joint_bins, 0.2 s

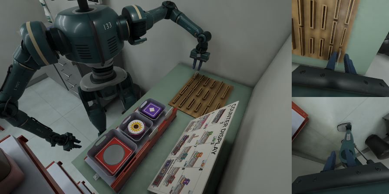R joints 17 51 -105 68 -29 11 -138, 114 -315 565, -7 41 -91, -100 2 8, 30. L joints 88 121 -108 106 -95 71 -79, 174 593 942, 0 0 -100, -91 -43 0, 24. Torso joints 474. Base. Camera 765 -76 1509, -64 30 -71, 45 89 -3

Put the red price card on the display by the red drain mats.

128 128 128 128 128 128 128 69 131 129 121 106 133 123 104 56 128 128 128 128
